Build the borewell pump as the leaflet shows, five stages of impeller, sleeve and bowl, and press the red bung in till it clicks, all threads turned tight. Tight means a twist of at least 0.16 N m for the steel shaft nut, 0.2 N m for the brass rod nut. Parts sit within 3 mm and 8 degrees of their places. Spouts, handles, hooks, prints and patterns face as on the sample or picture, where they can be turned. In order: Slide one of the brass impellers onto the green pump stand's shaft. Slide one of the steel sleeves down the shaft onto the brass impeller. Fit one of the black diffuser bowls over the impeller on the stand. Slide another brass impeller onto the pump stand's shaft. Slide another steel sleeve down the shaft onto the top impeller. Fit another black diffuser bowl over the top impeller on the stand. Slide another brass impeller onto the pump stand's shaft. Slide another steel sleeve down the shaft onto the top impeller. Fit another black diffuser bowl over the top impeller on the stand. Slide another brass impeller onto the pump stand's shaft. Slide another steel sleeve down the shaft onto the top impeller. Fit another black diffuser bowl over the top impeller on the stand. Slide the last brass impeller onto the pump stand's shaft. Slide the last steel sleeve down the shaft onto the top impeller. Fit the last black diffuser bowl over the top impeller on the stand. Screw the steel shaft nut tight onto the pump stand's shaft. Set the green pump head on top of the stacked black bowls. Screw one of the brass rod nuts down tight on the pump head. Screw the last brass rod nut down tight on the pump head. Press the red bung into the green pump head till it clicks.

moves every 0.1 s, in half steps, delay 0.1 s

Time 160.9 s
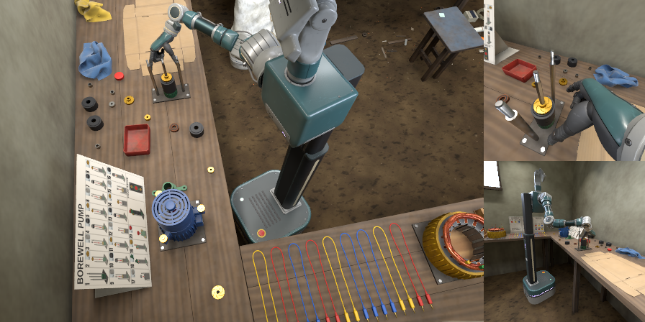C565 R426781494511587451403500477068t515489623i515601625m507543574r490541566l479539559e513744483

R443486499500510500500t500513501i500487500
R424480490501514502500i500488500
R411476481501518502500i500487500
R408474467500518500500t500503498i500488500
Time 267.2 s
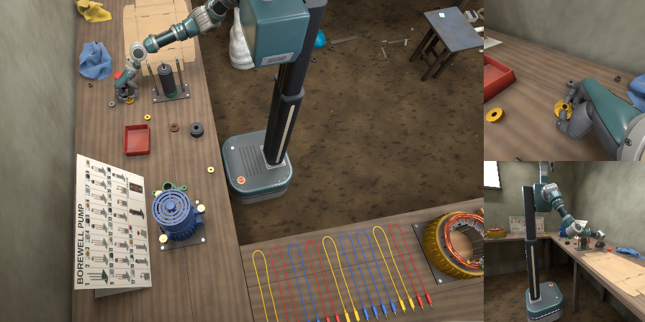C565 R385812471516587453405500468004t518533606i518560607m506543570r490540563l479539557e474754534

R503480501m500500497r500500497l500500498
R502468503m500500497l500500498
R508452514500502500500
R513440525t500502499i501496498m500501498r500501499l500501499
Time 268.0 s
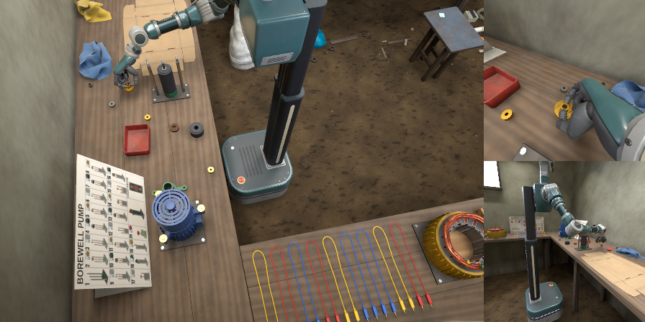C565 R389793480515587453405500469004t518533606i518560608m506544564r490541558l478541552e480748549

R553420545t500506497i502492496
R555418541500500500500r500501499
R558418538500502500500t500507497i501491496
R561418531499504498500i501491496r500501499
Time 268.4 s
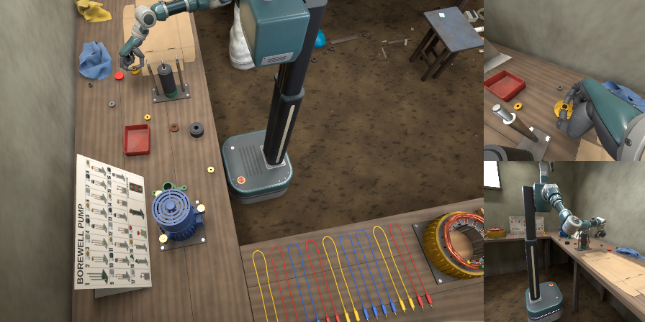C565 R400776489514587453404500471004t518533606i519560608m506545563r490542556l478542551e489740564

R564420525499504498500
R569424517500506500500
R572432508500506500500
R575442497499508498500
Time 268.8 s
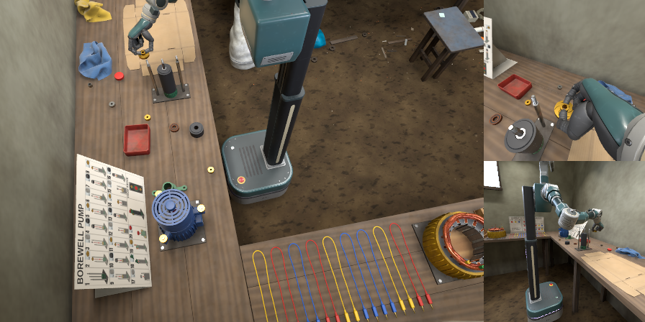C565 R413760494512587452403499475004t518533606i518560609m506545563r490543556l478542551e498729575

R569456491499508498500
R560468487500506500500
R542480489
R530490491
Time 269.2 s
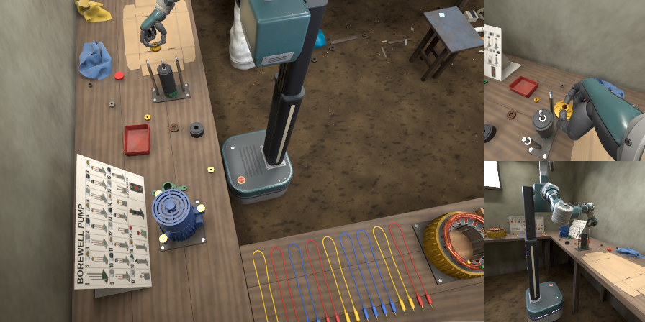C565 R426752493510587451402499480004t518533606i518560609m506545563r490543556l478542551e506727577

hold
hold
hold
hold
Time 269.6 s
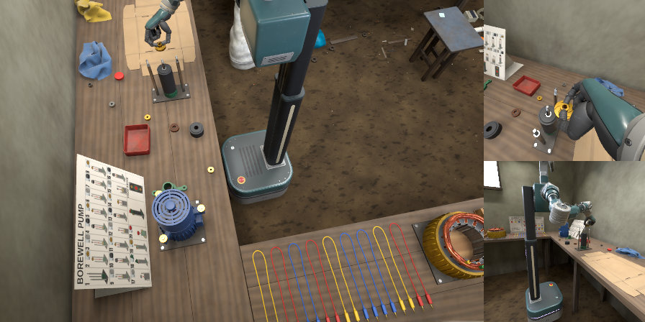C565 R429751492510587451402500480004t518533606i518560609m506545563r490543556l478542551e507727577

R502498496
hold
R503498498500502500500
hold
hold
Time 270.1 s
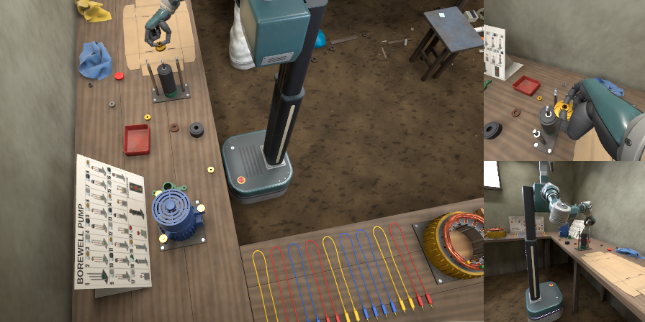C565 R429751492510586451402500480004t518533606i518560609m506545563r490543556l478542551e507727577

R501500497
hold
R503500493
R503500486
R505502474500502500500
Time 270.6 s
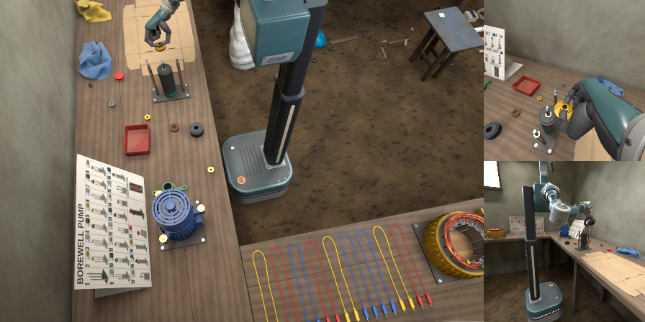C565 R429751492510586451402500480004t518533606i518560609m506545563r490543556l478542551e506727577

R507506461500506500500
R508510455500506500500
R507512458500506500500
R506514468
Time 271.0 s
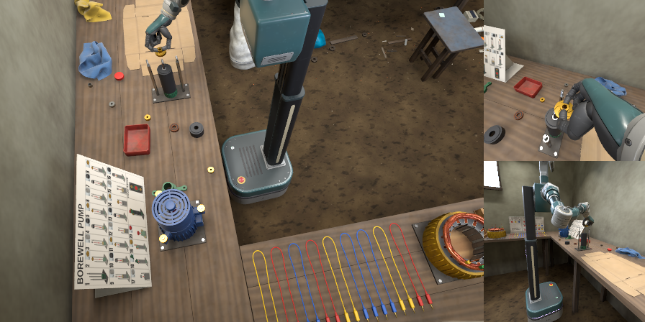C565 R430753484508586450401500483004t518533606i518560609m506545563r490543556l478542551e503733573

R505516481
R503520493
R503520498
R503522498
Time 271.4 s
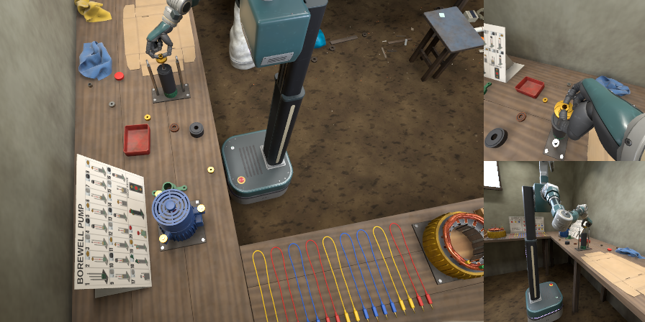C565 R430757481508586450401500485004t518533606i518560609m506545563r490543556l478542551e503736571

R503524498
R503526498
R502528499
R501528497
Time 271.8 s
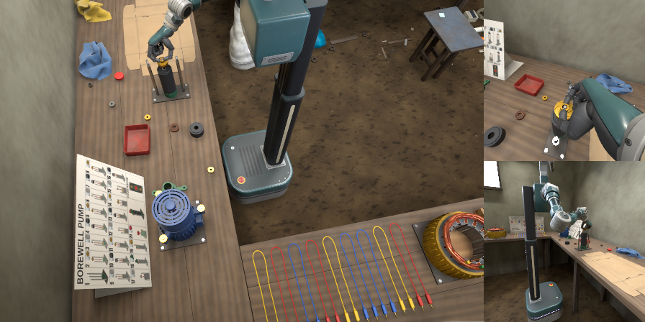C565 R430762481508586450401500485004t517533606i518560609m506545563r490543556l478542551e506738570

R502526499
R503522498t501507497i502491494
R502518496
R501514497
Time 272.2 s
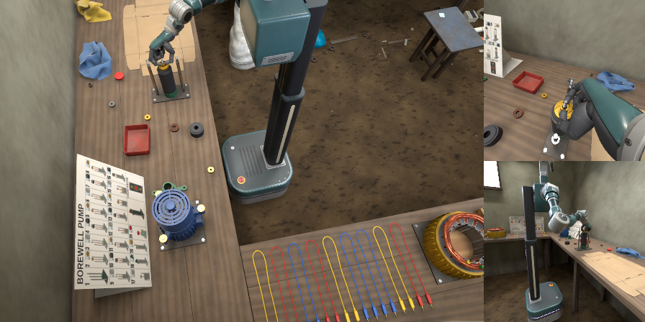C565 R430768481508586450401500485004t517533606i519560608m506545563r490543556l478542551e508739569

R501510497
hold
hold
Rt500504499i500495498
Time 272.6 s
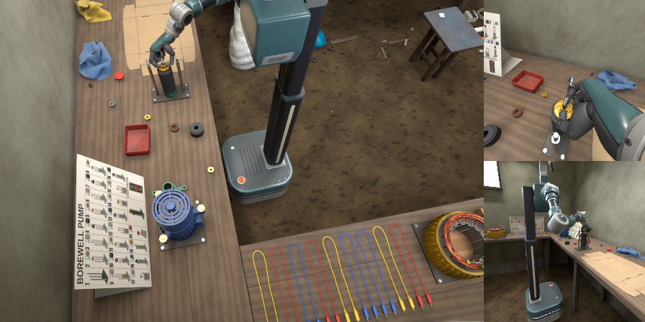C565 R430769481508586450401500485005t518533606i519559608m506545563r490543556l478542551e508740569

Rt500500501i500499500
Rt500499500i500501500
Rt500498500i500502500
Rt500497500i500503500
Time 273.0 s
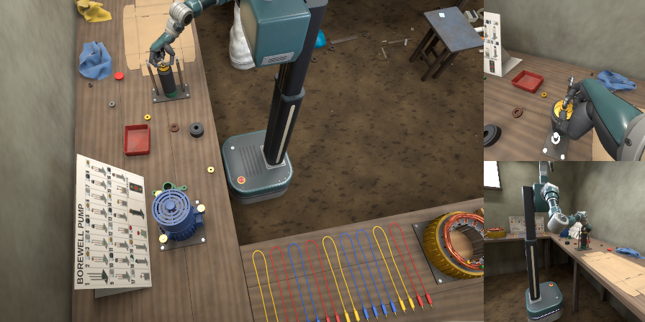C565 R430769481508586450401500485006t518532606i519560608m506545563r490543556l478542551e508740569

Rt500496500i500503500
Rt500496500i500504500
R503502498
Rt499497501i499503501
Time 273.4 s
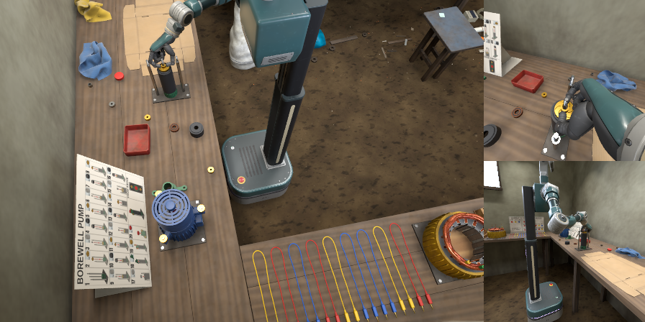C565 R430769481508586450401500485011t518528606i519564607m506545563r490543556l478542551e508740569

hold
R502500499
R500500500t499501501m500498511r500498510l501497509
R499498505t500502499i500498499
R499494514t500506498i500495498m500499506r500499506l501499505
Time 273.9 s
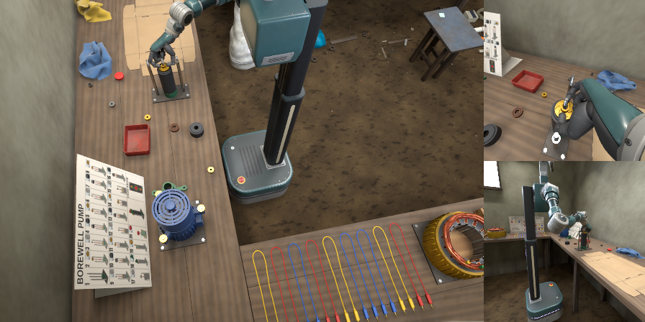C565 R430769481508586450401500484012t518527607i518565608m506543569r490541561l479540555e508739569

R498490524t500508497i501493497m500500497r500500497l500501498
R497488534t500500501i500502501m500501502r500500501l500500501
R494488541m500500502l500500502
R496488540i499505502m500500502r500499503l500499502
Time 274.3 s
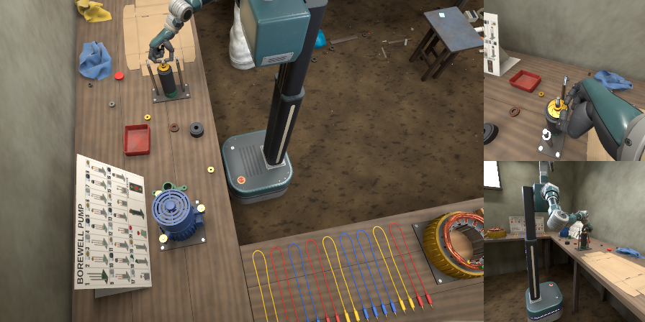C565 R429767488508586450401500485005t518532605i518562607m506543572r490540564l479539558e509733574

R497490530m500500501r500500502l500500501
R498494520r500500501
R499498510
R500498504
